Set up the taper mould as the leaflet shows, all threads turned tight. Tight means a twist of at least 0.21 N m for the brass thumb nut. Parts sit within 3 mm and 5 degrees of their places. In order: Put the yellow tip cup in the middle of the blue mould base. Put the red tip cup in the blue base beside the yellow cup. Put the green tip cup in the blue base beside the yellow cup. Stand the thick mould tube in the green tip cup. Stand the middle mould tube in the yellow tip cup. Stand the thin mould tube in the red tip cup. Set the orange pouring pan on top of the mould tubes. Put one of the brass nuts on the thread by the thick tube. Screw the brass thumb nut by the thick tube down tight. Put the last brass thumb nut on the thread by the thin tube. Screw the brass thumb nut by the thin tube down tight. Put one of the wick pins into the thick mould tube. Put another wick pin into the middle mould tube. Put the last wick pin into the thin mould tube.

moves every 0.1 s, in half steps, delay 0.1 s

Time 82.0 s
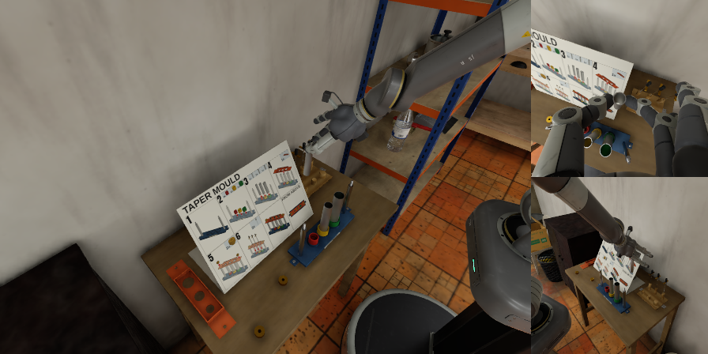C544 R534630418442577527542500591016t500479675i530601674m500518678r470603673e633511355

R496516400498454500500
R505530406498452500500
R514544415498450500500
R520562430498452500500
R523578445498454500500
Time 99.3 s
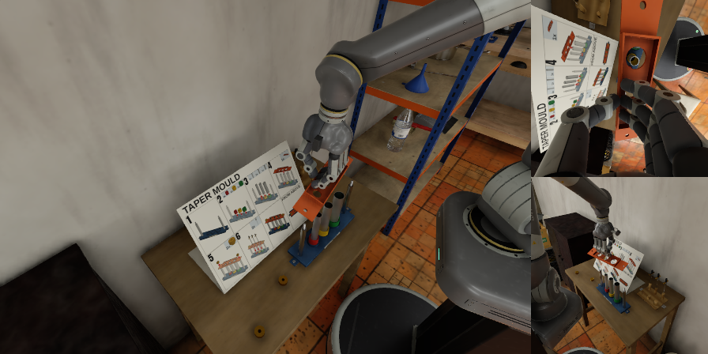C544 R532628386494600504583507444000t500490675i530510678m500510678r470510678e613509345

R516524517500510500500e488502488
R514520514500510500500e487502490
R516522517502510500500e487502492
R517538517502512500500e472506487
R521566522502518500500e441514474
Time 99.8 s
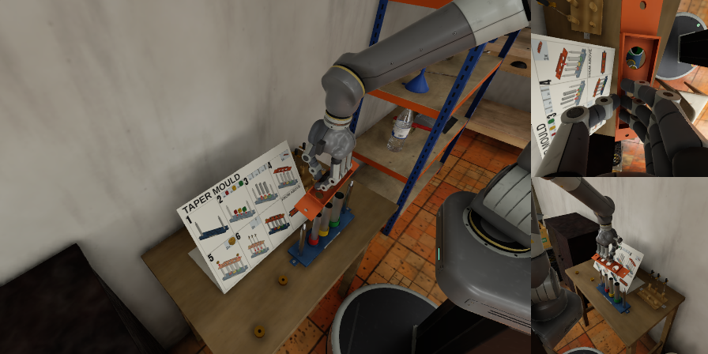C544 R537635391494600505576508436000t500490675i530510678m500510678r470510678e608510342

R515576519502516500500e425522465
R507564509e432524471
R504538503500502502500e457516481
R504514501e485506493
R502500500500500500500t500523488i500484492r500485493
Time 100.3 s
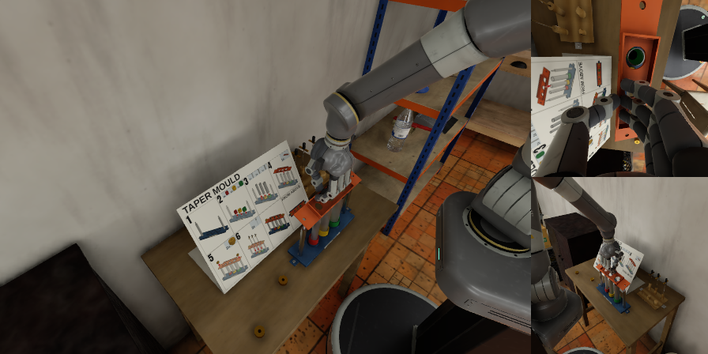C544 R540651394494600506570508429000t500490675i530510678m500510678r470510678e593515336

hold
hold
hold
R498500502495500495500
R496504501489500490500
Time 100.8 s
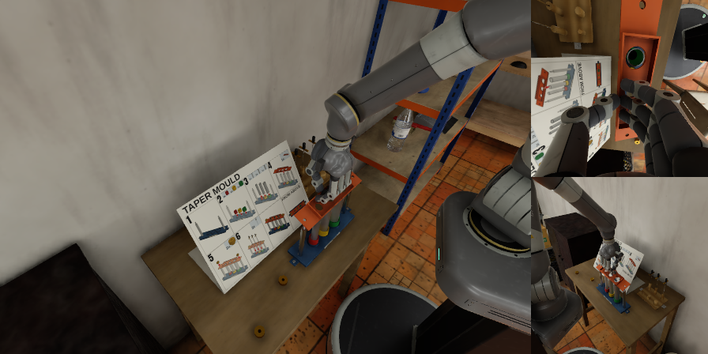C544 R540651393494600506570508429000t500489675i530509678m500510678r470510678e593515336

R495508503488500488500
R498506502488500488500
R498506502488498488500
R498506502489498490500
R498504502493500493500
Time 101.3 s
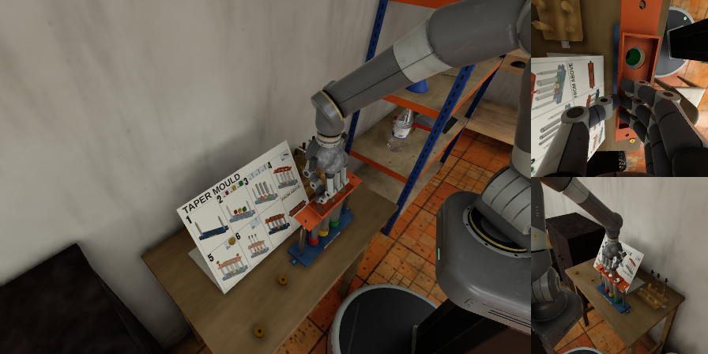C544 R539653394506600495571492430000t500489675i530509678m500510678r470510678e581521338

hold
hold
hold
R500502500496500497500
R500506502493502493500
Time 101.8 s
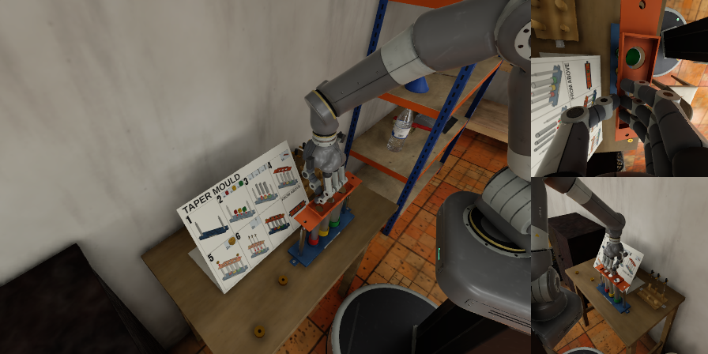C544 R539653394508599493570489430000t500489675i530509678m500510678r470510678e580521338

R500508502
R500508502498500498500
R502506500
R502506500
R500510500
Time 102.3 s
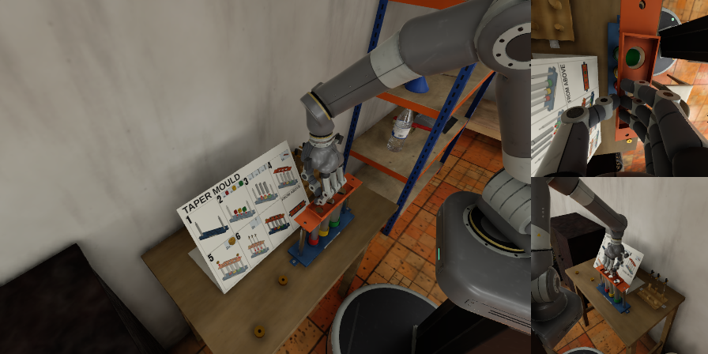C544 R539655394511599489570485430000t500489675i530509678m500510678r470510678e576524339

R500510500
R500506500
hold
hold
R502504498502500502500
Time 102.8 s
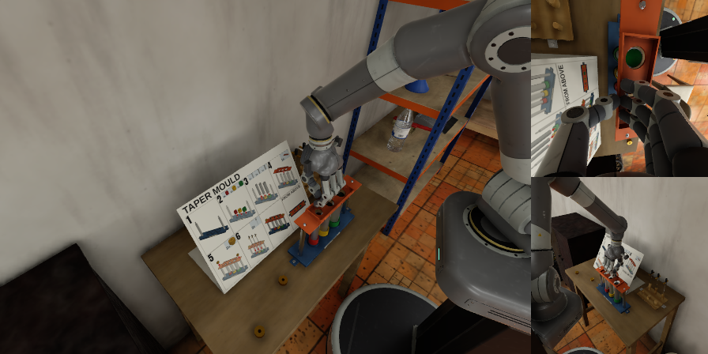C544 R539657394511599489570485430000t500489675i530509678m500510678r470510678e574525340

R503508496505500505500
R503508496
R500508498
R498506502498500498500
R497504504497500495500
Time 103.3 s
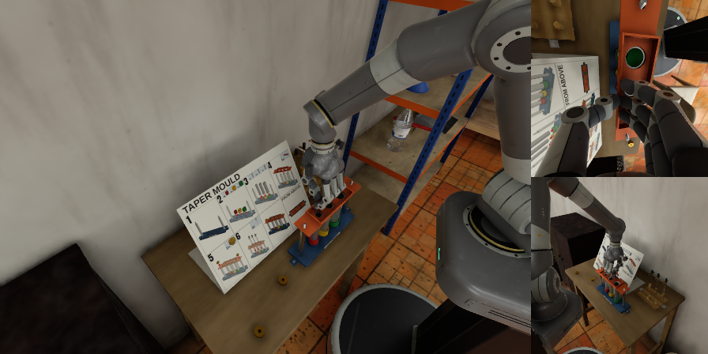C544 R539659394509599492570488430000t500489675i530509678m500510678r470510678e575524339

R497504504493500493500
R497504504489500490500
R497506504490500488500
R498506502489500490500
R498504500
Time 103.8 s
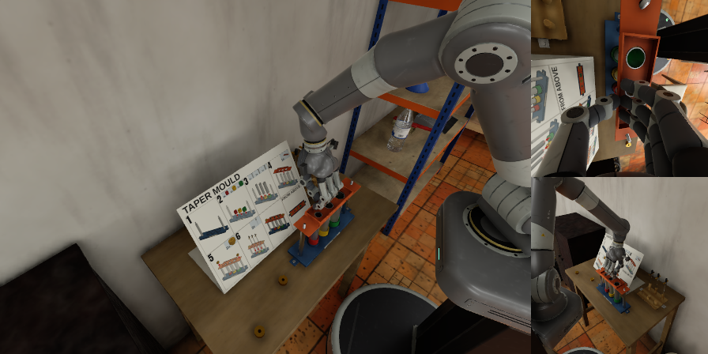C544 R538661394517597483568476431000t500489675i530509678m500510678r470510678e567530342

R500502502498500498500
hold
hold
R500498500t500519491i500487494m500488495r500487494
Rt500508497i500494498m500495498r500494498
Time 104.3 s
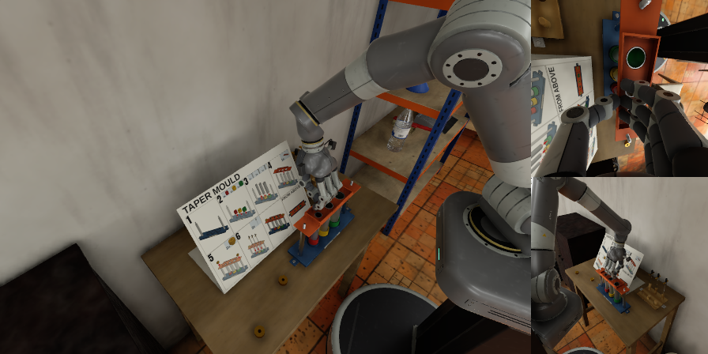C544 R538661395518597482568475431000t500489675i530509678m500510678r470510678e566531343

Rt500499500i500501500m500501500r500501500
R500496500t500498500i500502500m500502500r500502500
R500494500t500497500i500503500m500503500r500503500
R500488500t500497500i500504500m500504500r500504500
R500478500t500495500i500504500m500504500r500504500
